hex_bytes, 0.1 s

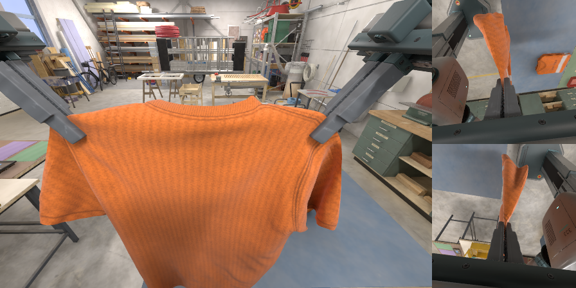R 161 119 228, -50 87 0, 1 1 -100, 3. L -217 118 226, 50 87 1, -1 0 100, 3. Base. Head 0 31. Camera 1679, 0 53 85, 100 0 0

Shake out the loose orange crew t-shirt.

81285F81E800800800F968157A181D800800800FFF800800800800800
